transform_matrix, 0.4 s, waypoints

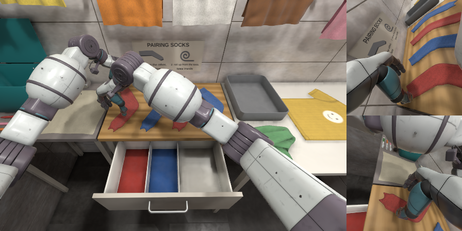R 690 256 919, 0 0 -100, 46 89 0, 72, tips 21 11 153, 30 104 155, 6 104 155. L 883 253 921, 19 10 -98, -49 87 0, 72, tips 22 -12 153, 30 -104 155, 6 -104 154. Base. Head 0 48. Camera 209 0 1408, 67 0 -74, 0 -100 0
right matrix: -0.889 0.457 0.000 0.690 0.457 0.889 0.001 0.256 0.000 0.001 -1.000 0.919; gripper: 0.072; thumb: 0.021 0.011 0.153; index: 0.030 0.104 0.155; middle: 0.006 0.104 0.155
left matrix: -0.854 -0.486 0.186 0.883 -0.475 0.874 0.103 0.253 -0.213 -0.001 -0.977 0.921; gripper: 0.072; thumb: 0.022 -0.012 0.153; index: 0.030 -0.104 0.155; middle: 0.006 -0.104 0.154
base: 0.000 0.000 0.000
head: 0.000 0.836

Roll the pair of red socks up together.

right matrix: -0.889 0.457 0.000 0.681 0.457 0.889 0.001 0.254 0.000 0.001 -1.000 0.860; index: 0.030 0.103 0.155
left matrix: -0.873 -0.486 0.037 0.876 -0.485 0.874 0.016 0.255 -0.040 -0.004 -0.999 0.862; gripper: 0.073; thumb: 0.022 -0.011 0.153; middle: 0.005 -0.105 0.154
